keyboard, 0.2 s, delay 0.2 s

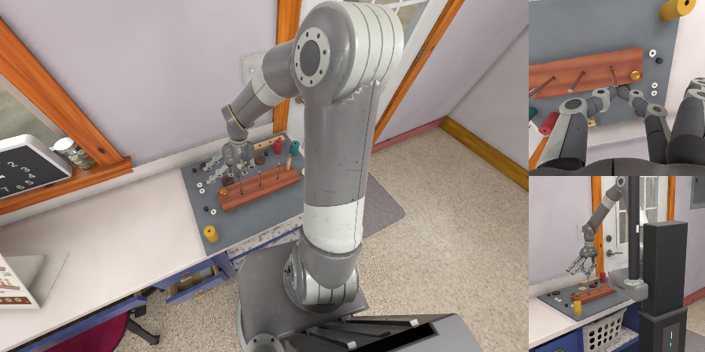R -105 681 482, -10 99 -3, -96 -11 -25, 0, tips 0 -12 176, 30 121 160, 0 10 178, -30 125 157. Base. Head -15 56. Camera 1662, 0 82 57, 100 0 0

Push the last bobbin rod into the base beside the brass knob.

> f7 thumb 0 6 -3 index 0 -11 9 middle 0 -9 -4 ring 0 -7 6
